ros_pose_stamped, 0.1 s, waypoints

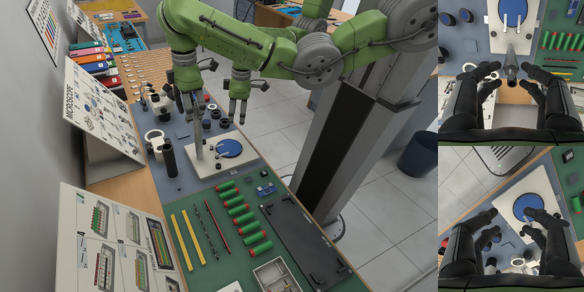R 319 -140 129, 2 0 -100, 55 84 1, 42, tips 19 -29 147, 18 29 147, -18 29 146, -18 -29 147. L 498 -103 224, 0 1 -100, -4 100 1, 33, tips 18 24 147, 18 -25 147, -18 -25 147, -18 24 147. Base. Camera 649 419 614, -30 -65 -70, -91 42 0
right_pose: {position: {x: 0.3188, y: -0.1405, z: 0.1289}, orientation: {x: 0.284, y: 0.959, z: 0.004, w: 0.009}}
right_gripper: {position: 0.0423}
right_thumb: {thumb_x: 0.0185, thumb_y: -0.0291, thumb_z: 0.1466}
right_index: {index_x: 0.0184, index_y: 0.0292, index_z: 0.1465}
right_middle: {middle_x: -0.0184, middle_y: 0.0288, middle_z: 0.1463}
right_ring: {ring_x: -0.0184, ring_y: -0.0286, ring_z: 0.1466}
left_pose: {position: {x: 0.4980, y: -0.1034, z: 0.2244}, orientation: {x: 0.019, y: -1.000, z: -0.003, w: 0.001}}
left_gripper: {position: 0.0327}
left_thumb: {thumb_x: 0.0183, thumb_y: 0.0241, thumb_z: 0.1468}
left_index: {index_x: 0.0184, index_y: -0.0246, index_z: 0.1470}
left_middle: {middle_x: -0.0184, middle_y: -0.0246, middle_z: 0.1466}
left_ring: {ring_x: -0.0184, ring_y: 0.0241, ring_z: 0.1468}
base: {forward: 0.0000, left: 0.0000, turn_left: 0.000}

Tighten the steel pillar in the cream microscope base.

right_pose: {position: {x: 0.3188, y: -0.1404, z: 0.1289}, orientation: {x: 0.282, y: 0.959, z: 0.003, w: 0.007}}
right_gripper: {position: 0.0420}
right_thumb: {thumb_x: 0.0185, thumb_y: -0.0292, thumb_z: 0.1466}
right_index: {index_x: 0.0184, index_y: 0.0293, index_z: 0.1465}
right_middle: {middle_x: -0.0184, middle_y: 0.0289, middle_z: 0.1463}
right_ring: {ring_x: -0.0184, ring_y: -0.0287, ring_z: 0.1467}
left_pose: {position: {x: 0.4921, y: -0.0913, z: 0.2240}, orientation: {x: 0.383, y: -0.924, z: -0.003, w: -0.003}}
left_gripper: {position: 0.0339}
left_thumb: {thumb_x: 0.0183, thumb_y: 0.0240, thumb_z: 0.1468}
left_index: {index_x: 0.0184, index_y: -0.0247, index_z: 0.1470}
left_middle: {middle_x: -0.0184, middle_y: -0.0247, middle_z: 0.1465}
left_ring: {ring_x: -0.0184, ring_y: 0.0243, ring_z: 0.1469}
base: {forward: -0.0001, left: 0.0000, turn_left: 0.000}
